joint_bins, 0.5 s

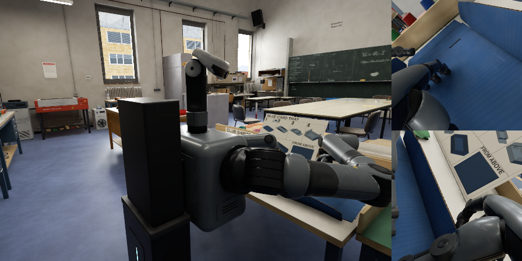R joints 65 48 -56 81 80 -55 -3, 707 -109 855, 2 3 -100, 70 71 4, 69, tips 74 -28 101, 26 73 109, 6 44 75, -13 40 67. L joints 57 40 -52 91 90 -66 -37, 587 14 799, 1 -1 -100, -4 100 -1, 96, tips 16 37 106, 32 -130 106, 6 -131 108, -21 -131 104. Torso joints 529. Base. Camera -327 -502 1292, 58 79 -22, 80 -60 -2

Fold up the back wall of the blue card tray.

117 139 128 150 120 132 139 179 128 128 128 128 128 128 128 128 128 128 128 128 128 128 128 128 128 128 128 255 128 128 128 128 128 128 128 128 128 128 128 128 128 128 128 128
